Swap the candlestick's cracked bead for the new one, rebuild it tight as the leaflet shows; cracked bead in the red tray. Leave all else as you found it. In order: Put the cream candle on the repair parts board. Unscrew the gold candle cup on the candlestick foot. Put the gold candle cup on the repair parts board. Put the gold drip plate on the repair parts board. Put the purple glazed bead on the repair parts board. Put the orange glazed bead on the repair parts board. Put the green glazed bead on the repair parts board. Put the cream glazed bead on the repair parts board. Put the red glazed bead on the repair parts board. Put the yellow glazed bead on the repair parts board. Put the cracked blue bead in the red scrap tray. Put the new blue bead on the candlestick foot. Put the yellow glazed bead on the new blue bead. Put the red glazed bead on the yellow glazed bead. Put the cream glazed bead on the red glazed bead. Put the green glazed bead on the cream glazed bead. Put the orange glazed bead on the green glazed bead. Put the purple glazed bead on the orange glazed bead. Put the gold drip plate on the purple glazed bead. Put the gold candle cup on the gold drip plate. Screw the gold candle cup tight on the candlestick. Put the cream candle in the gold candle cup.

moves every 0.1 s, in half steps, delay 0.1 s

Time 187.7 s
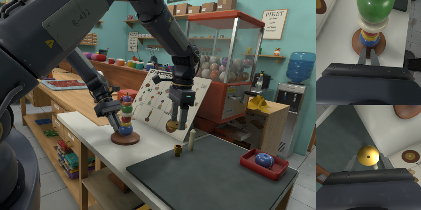C515 R521558403500600500470500595064e480466345 L467583437553576461440500420012e387478447

R443456534500460502500
R443458534500462500500
R441456534500462500500
R441456532500462500500
R439456534500460500500
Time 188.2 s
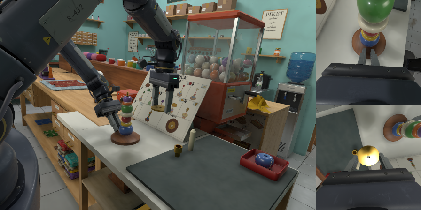C515 R506547412500600500438500579064e474462345 L467583437553576461440500420012e387478447

R438460536500460500500
R429462542500460500500
R423466546500464500500
R416476549500470500500
R416488549500476500500
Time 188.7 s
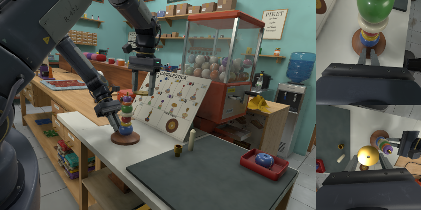C515 R487537423500600500415500553064e468461349 L467583437553576461440500420012e387478447

R432500541
R454506526502496500500
R478506511
hold
R500498498
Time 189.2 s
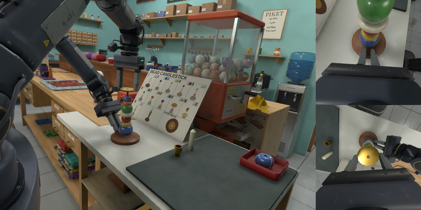C515 R474537431500600500411500545064e462463355 L467583437553576461440500420012e387478447

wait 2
R500500498
R500506498
R501510496
R503510496
R502510498
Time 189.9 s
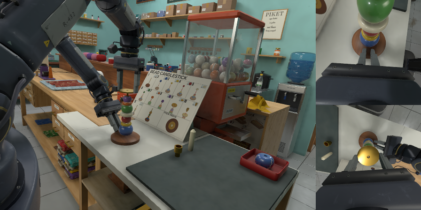C515 R474539431500600500411500545064e462463355 L467583437553576461440500420012e387478447

R500510498
R498510498
R500510498
R500510498
R501510496
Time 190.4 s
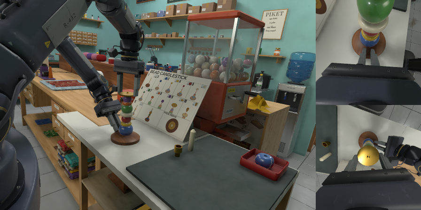C515 R475542431500600500411500545064e462464356 L467583437553576461440500420012e387478447

hold
hold
R500500498500500500516
hold
hold
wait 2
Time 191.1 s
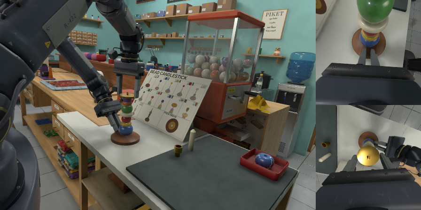C515 R475543431500600500411500545076e462464356 L467583437553576461440500420012e387478447

hold
hold
R498484498
R500464498
R509454493500494500500
R520460485500486500495
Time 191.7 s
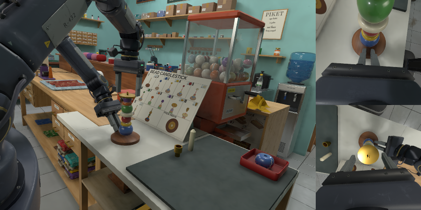C515 R475540431500600500411500545080e462464355 L467583437553576461440500420012e387478447

R536478475500476500500
R549496469500468500492
R555512465500464500500
R555520465500464500497
R551528465500464500500
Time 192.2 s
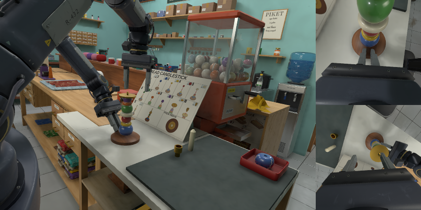C515 R485536425500600500403500524072e468462350 L467583437553576461440500420012e387478447

R553530465500462500497
R551534465500462500500
R549536467500462500497
R547536470500464500500
R549540469500464500496
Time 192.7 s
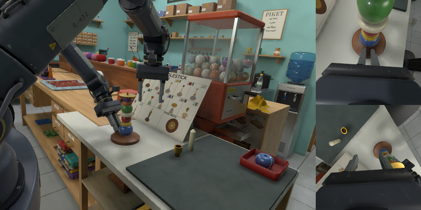C515 R498544417500600500401500490063e477463344 L467583437553576461440500420012e387478447

R547540470500464500500
R545542470500462500497
R544542472500462500500
R544544472500464500497
R542546472500464498500
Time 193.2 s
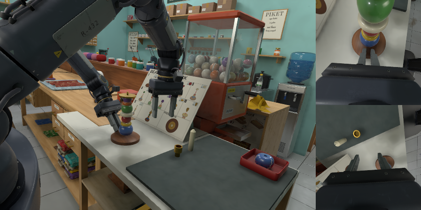C515 R511556409499600500410499456056e486468341 L467583437553576461440500420012e387478447

R542546472500464498497
R540546473500464500500
R538544475500466500500
R531536478500472500500
R522526485500480500500
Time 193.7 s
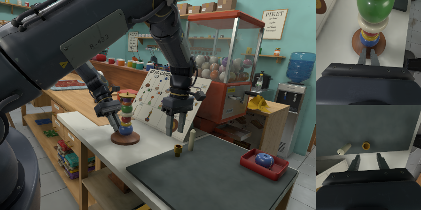C515 R522568402500600500429499429050e494474338 L467583437553576462440500420012e387478447

R511514492500488500500
R505504495
hold
hold
R498514500500502500495
